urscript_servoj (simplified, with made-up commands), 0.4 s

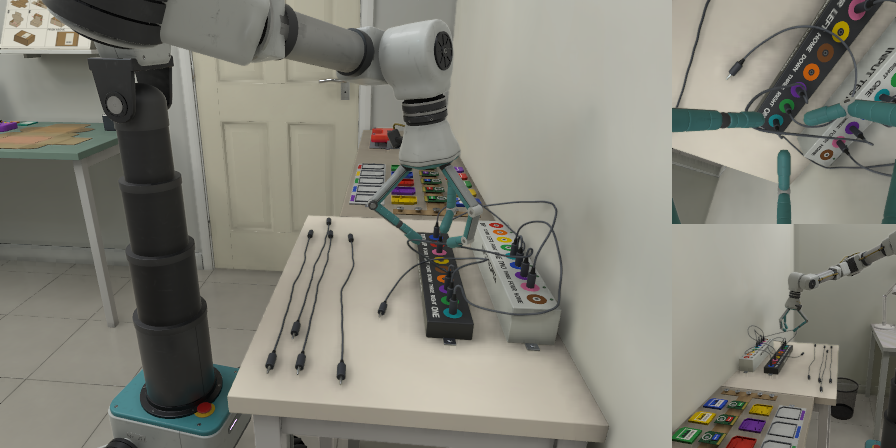R joints 66 39 -90 102 60 -73 54, 597 -140 113, 17 4 -98, 96 23 17, 47, tips 0 -29 168, 26 15 168, -26 15 168. Torso joints 514. Base. Camera 610 -817 426, -23 90 -38, 97 25 0
servoj([1.1453, 0.6874, -1.5736, 1.7781, 1.0392, -1.2747, 0.9340])
rq_move(187)
set_thumb([0.000, -0.029, 0.168])
set_index([0.026, 0.015, 0.168])
set_middle([-0.026, 0.015, 0.168])
set_torso([0.514])
set_base([0.000, 0.000, 0.0000])

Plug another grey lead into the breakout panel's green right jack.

servoj([1.2032, 0.6944, -1.6236, 1.8056, 1.1885, -1.3314, 0.6056])
set_thumb([0.000, -0.030, 0.168])
